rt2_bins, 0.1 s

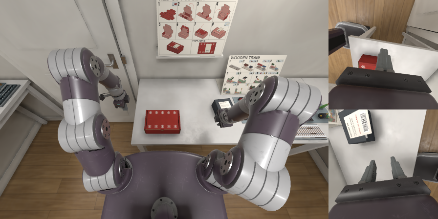R 357 -327 150, 37 -14 -92, -92 -15 -35, 42. L 432 243 161, 0 0 -100, 100 0 0, 0. Base. Head 0 57. Camera 11 0 806, 54 0 -84, 0 -100 0

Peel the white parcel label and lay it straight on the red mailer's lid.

0 126 108 130 120 122 129 141 128 128 128 128 128 128 255 128 128 128 128 128
